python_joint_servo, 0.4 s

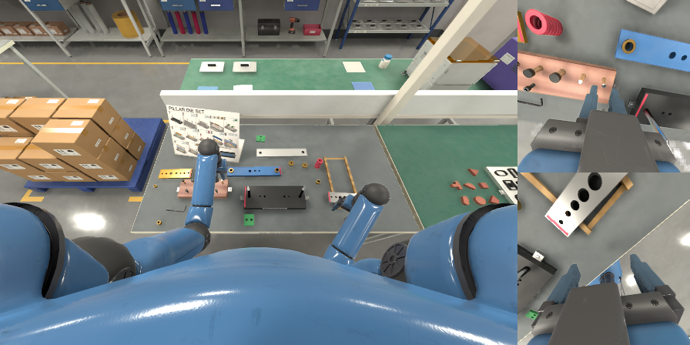R joints 35 -9 121 0 -112 0, 317 -382 99, 0 0 -100, -57 -82 0, 94. L joints -3 12 97 0 -109 4, 503 192 101, 0 0 -100, 1 -100 0, 24. Torso joints 759. Base. Head 0 60. Camera 97 0 848, 50 0 -87, 0 -100 0
right.servo_j([0.609, -0.154, 2.106, -0.003, -1.950, -0.002])
right.gripper.move(0.094)
left.servo_j([-0.057, 0.211, 1.691, 0.000, -1.903, 0.062])
left.gripper.move(0.024)
torso.move(0.759)
base.move(0.000, 0.000, 0.000)
head.move(0.002, 1.048)

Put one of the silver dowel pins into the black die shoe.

left.servo_j([-0.059, 0.192, 1.576, 0.000, -1.769, 0.056])
